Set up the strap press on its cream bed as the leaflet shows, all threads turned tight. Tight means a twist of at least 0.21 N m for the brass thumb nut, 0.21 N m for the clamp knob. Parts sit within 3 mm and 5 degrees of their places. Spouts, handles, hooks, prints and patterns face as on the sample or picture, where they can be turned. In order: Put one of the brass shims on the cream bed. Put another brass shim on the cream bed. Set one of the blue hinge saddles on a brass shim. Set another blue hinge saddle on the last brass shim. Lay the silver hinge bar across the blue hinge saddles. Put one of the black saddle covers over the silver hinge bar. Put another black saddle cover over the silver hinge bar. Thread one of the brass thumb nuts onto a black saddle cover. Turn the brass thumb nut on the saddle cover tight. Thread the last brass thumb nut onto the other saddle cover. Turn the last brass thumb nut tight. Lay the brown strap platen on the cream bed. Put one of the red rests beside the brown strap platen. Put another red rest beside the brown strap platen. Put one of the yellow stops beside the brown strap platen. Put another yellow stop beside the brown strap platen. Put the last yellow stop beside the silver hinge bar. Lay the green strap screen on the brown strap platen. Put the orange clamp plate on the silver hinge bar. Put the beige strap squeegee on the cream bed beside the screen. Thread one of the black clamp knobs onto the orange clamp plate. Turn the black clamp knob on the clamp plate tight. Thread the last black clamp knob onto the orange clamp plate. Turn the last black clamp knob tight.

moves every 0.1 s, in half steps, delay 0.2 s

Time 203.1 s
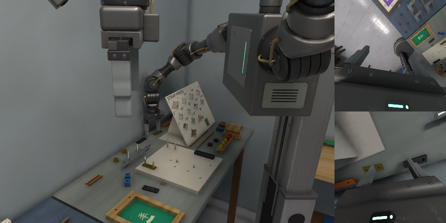C521 R482667602501600500438500422092e524553605 L486532343500600500498500600110e549453338

R520500548
R514500541
R507500530
R503500517
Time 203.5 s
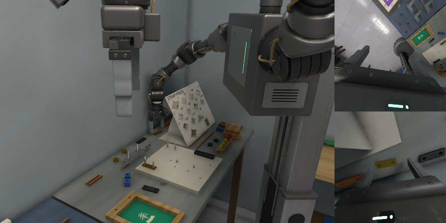C521 R487667612501600500438500422092e529552608 L486532343500600500498500600110e549453338

R501500506
hold
hold
R500504500
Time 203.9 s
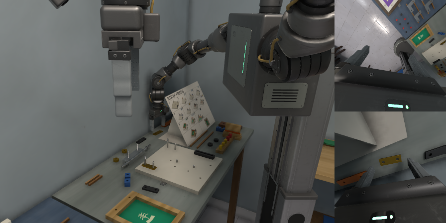C521 R488667616501600500438500422092e529552609 L486532343500600500498500600110e549453338

R500512498
R502522498
R500528500
R500528500
R500526500502500502500
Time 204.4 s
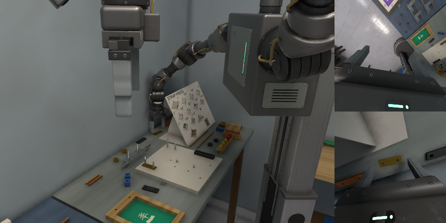C521 R488670615501600500438500422092e529554608 L486532343500600500498500600110e549453338

R500518500
R500510500
hold
hold
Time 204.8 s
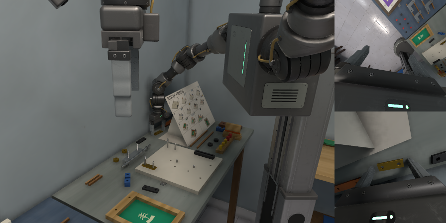C521 R488675616500600500438500422092e528558605 L486532343500600500498500600110e549453338

R500502500500500500460
R500502500500500500460e492496499
R500502500500500500460
R500502500500500500460
